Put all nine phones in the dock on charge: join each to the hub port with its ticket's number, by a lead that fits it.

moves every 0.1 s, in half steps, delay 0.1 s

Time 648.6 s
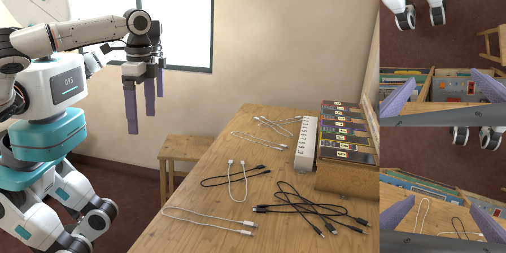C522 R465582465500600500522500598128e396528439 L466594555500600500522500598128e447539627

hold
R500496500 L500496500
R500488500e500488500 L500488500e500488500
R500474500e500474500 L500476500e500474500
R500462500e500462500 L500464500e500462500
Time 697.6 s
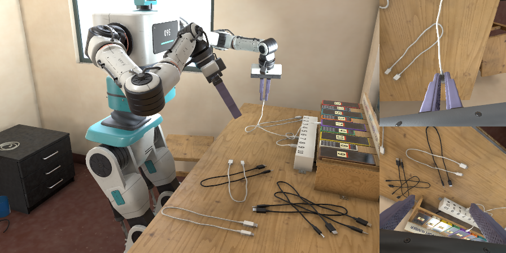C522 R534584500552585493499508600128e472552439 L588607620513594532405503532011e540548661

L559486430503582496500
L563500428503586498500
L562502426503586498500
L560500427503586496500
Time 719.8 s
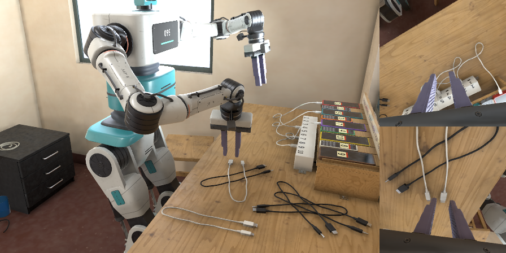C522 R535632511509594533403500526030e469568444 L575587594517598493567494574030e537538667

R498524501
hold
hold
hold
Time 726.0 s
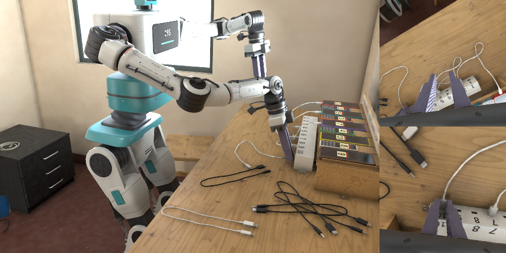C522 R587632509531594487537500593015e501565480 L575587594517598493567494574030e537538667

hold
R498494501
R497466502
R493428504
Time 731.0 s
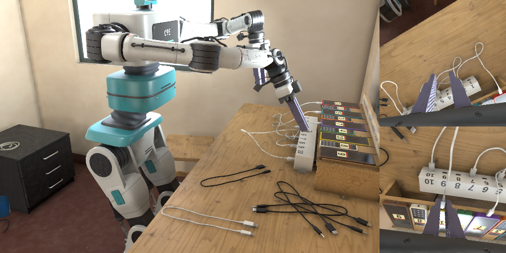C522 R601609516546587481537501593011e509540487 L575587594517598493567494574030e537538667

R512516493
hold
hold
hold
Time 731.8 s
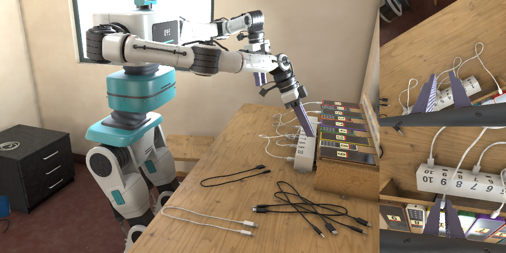C522 R605611515546587481537500593011e509542490 L575587594517598493567494574030e537538667

R515500494
R515500494501502497500
R517500493500500496500
R522500490497500495500
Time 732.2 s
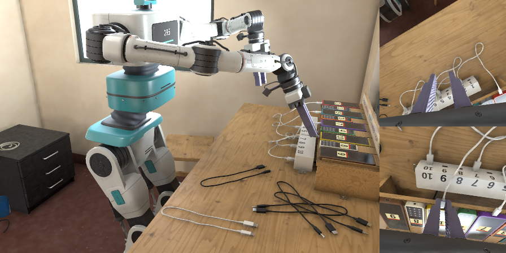C522 R607611514546587481538500593011e510542493 L575587594517598493567494574030e537538667

R524500489497500495500
R520500491
hold
R510500494500500496500
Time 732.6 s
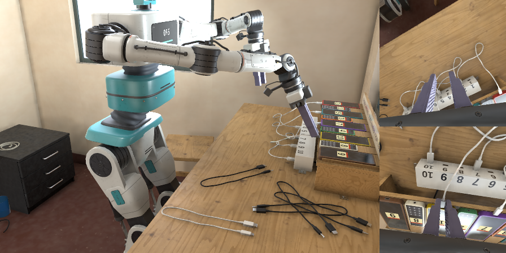C522 R607611514545587481538501593011e510542495 L575587594517598493567493574030e537538667

R502500499501500497500
R500500500
hold
hold
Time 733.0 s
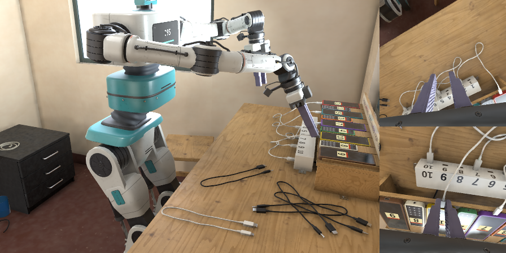C522 R607611514546587481538500593011e510542493 L575587594517598493567494574030e537538667

R500500500500500500519
hold
hold
hold
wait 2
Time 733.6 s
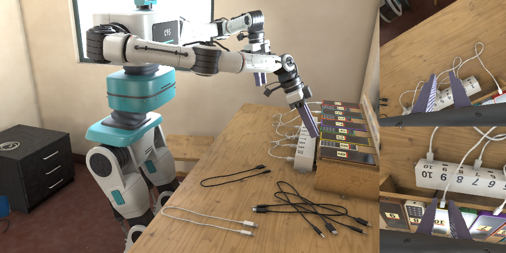C522 R607611514546587481538500593030e510542493 L575587594517598493567494574030e537538667

R499494498499500498500
R494466501499500494500
R481440499497500490500e496458452
R454434480496496493500
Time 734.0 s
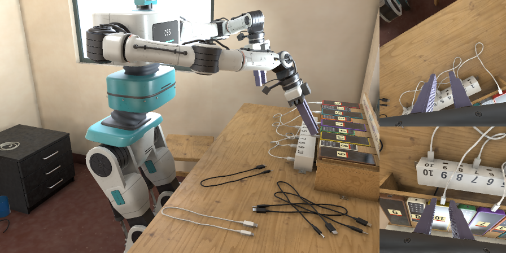C522 R605604514550584480538500593030e509538487 L575588594517598493567494574030e537539667

R429446455499494498500
R414464436502492503500
R404482428501490511500 L501500497
R400490423502490515500e433482398 L495506475498490501500
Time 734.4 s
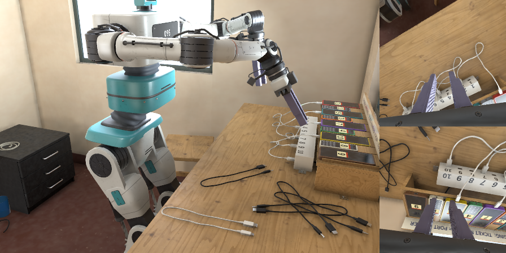C522 R588596501550585483532501595030e499531462 L575587593517598493567494574030e538539666

R399492422503492514500e426482406 L489510444497478502500
R399492419503492514500e415484410 L483516413494468501500
R399492419502490515500e412490421 L480520392492460502500
R399492422502490515500e409488432 L479520381492458502500
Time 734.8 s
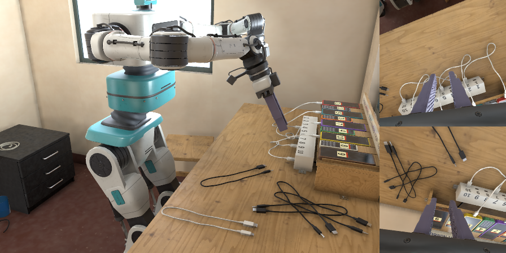C522 R566594484543589487525502597030e481528443 L572591576517598493548498588030e547542653

R399490422502490515500 L479520381494456501500
R399492422502490515500 L477522382494454501500e536514385
R400490421502492515500 L477522382493454499500
R399492422500492516500 L479520381495456498500
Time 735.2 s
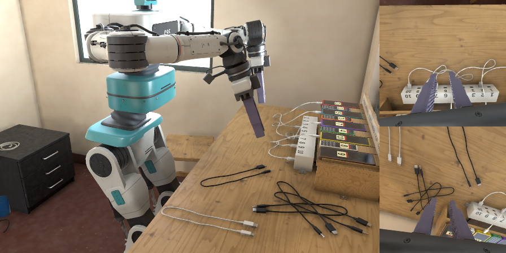C522 R544592467535593491518503598030e459527431 L568595550519598495516502599030e555545627

R399492422499490514500 L479520381496456500500
R399490419499490514500 L479520381497456499500
R399490419500492516500 L477522382499456498500
R401490422500492516500 L477526382500456500500e466502370
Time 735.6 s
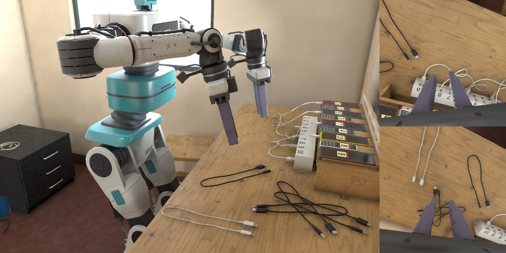C522 R522589450526596493511505599030e436528426 L563600524520598501483503598030e554548597

R402492424499490514500 L479534385499456503500e454498374
R415492435500492512500 L486558409501466502500
R434494448499494510500 L492586440502478503500
R462496469 L497592470499490503500
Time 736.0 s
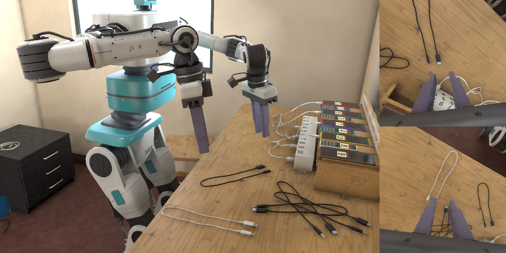C522 R504588436518598494504506600030e418531428 L559613504516598508458499591030e543550574

L501580490
L502548499497500499500
L503518501
hold
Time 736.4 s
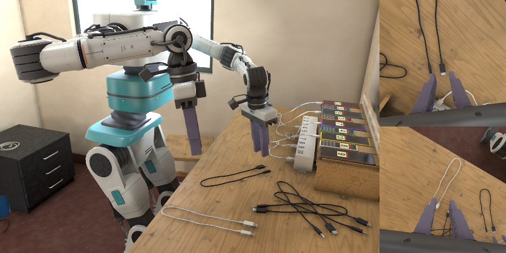C522 R502587435517598493504506600030e417531428 L559624503516598508457500590030e540555573

hold
L498534501
L498564501500502500500
L498564501
